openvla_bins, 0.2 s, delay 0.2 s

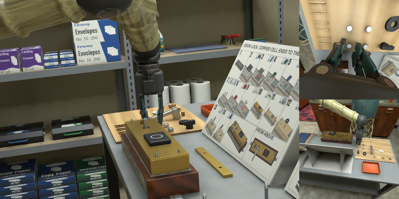R 10 62 1273, 8 97 21, 100 -7 -6, 28. Camera 381, -8 -97 -21

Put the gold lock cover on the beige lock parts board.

126 109 96 128 122 126 198
